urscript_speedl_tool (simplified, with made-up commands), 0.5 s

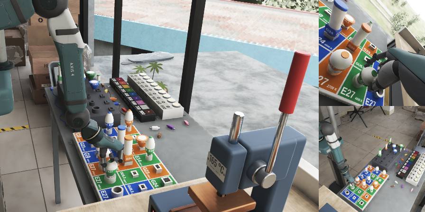R -106 689 943, 0 100 0, 96 0 28, 17, tips -3 24 125, 33 66 125, 6 44 69. Base. Camera 787, 4 42 90, 100 -10 0

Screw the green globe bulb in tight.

speedl(in_tool([0.000, 0.000, 0.001, 0.00, 0.00, 0.00]), a=5)
rq_move(229)
set_thumb([0.014, -0.003, -0.006])
set_index([-0.014, 0.005, -0.002])
set_middle([0.000, 0.000, 0.000])
set_base([0.000, 0.000, 0.000])
